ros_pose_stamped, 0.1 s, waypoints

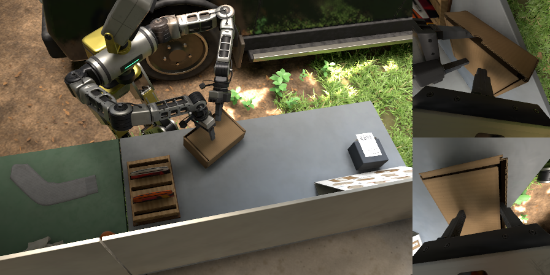R 505 55 862, 21 9 -97, -98 0 -21, 74. L 503 134 889, 47 -54 -70, 4 80 -60, 0. Base. Camera 993 -538 2146, -32 39 -87, 72 70 5
right_pose: {position: {x: 0.5054, y: 0.0548, z: 0.8615}, orientation: {x: -0.705, y: 0.700, z: -0.044, w: 0.105}}
right_gripper: {position: 0.0745}
left_pose: {position: {x: 0.5030, y: 0.1338, z: 0.8892}, orientation: {x: -0.060, y: 0.919, z: -0.309, w: 0.238}}
left_gripper: {position: 0.0000}
base: {forward: 0.0000, left: 0.0000, turn_left: 0.000}

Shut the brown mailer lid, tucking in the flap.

right_pose: {position: {x: 0.5061, y: 0.0548, z: 0.8593}, orientation: {x: -0.705, y: 0.700, z: -0.039, w: 0.101}}
right_gripper: {position: 0.0721}
left_pose: {position: {x: 0.5029, y: 0.1333, z: 0.8675}, orientation: {x: -0.058, y: 0.920, z: -0.304, w: 0.242}}
